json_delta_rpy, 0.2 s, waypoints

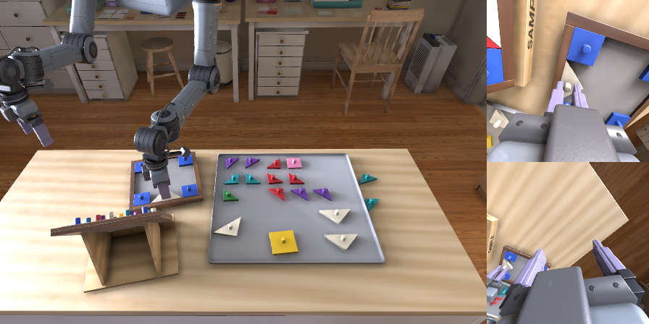R 581 -50 209, 0 0 -100, -16 -99 0, 94. L 490 317 45, 0 0 -100, -71 -70 0, 20. Camera 952 838 788, -64 -34 -69, -45 89 -1

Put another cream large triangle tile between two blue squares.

{"right": {"position": {"x": 0.0, "y": 0.1, "z": 0.0}}, "left": {"position": {"x": -1.8, "y": 5.8, "z": 11.0}, "rotation": {"roll": 0.0, "pitch": 0.0, "yaw": 1.0}, "grip": 0.28}}
